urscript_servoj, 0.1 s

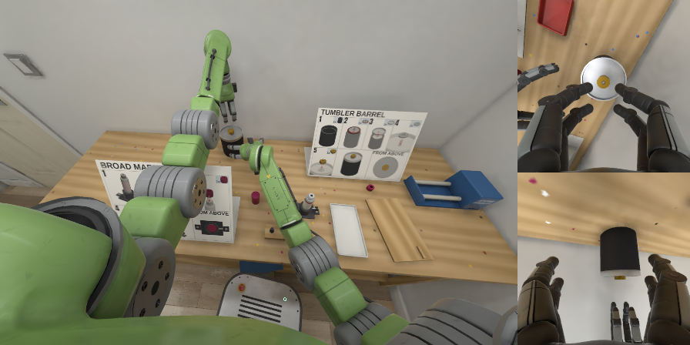R joints -37 1 57 55 155 68 78, 624 185 122, 70 41 -58, -51 86 0, 126, tips 18 -74 147, 18 73 147, -18 74 147, -18 -74 147. L joints 8 73 10 30 59 -147 -98, 706 284 210, 0 0 -100, 86 50 0, 31, tips 18 23 147, 18 -24 147, -18 -24 146, -18 24 147. Torso joints 628. Base. Camera 107 17 666, 58 13 -80, 22 -98 0
servoj([-0.6519, 0.0167, 0.9861, 0.9610, 2.6983, 1.1953, 1.3683]) # right
rq_move(0) # right
set_thumb([0.018, -0.074, 0.147]) # right
set_index([0.018, 0.073, 0.147]) # right
set_middle([-0.018, 0.074, 0.147]) # right
set_ring([-0.018, -0.074, 0.147]) # right
servoj([0.1378, 1.2806, 0.1659, 0.5151, 1.0360, -2.5633, -1.7154]) # left
rq_move(192) # left
set_thumb([0.018, 0.023, 0.147]) # left
set_index([0.018, -0.024, 0.147]) # left
set_middle([-0.018, -0.024, 0.146]) # left
set_ring([-0.018, 0.024, 0.147]) # left
set_torso([0.628])
set_base([0.000, 0.000, 0.0000])

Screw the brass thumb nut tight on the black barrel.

servoj([-0.6466, -0.0002, 0.9989, 0.9756, 2.6981, 1.2092, 1.3578]) # right
set_index([0.018, 0.074, 0.147]) # right
servoj([0.1382, 1.2792, 0.1656, 0.5173, 1.0348, -2.5623, -1.7170]) # left
rq_move(191) # left
set_thumb([0.018, 0.024, 0.147]) # left
set_middle([-0.018, -0.024, 0.147]) # left
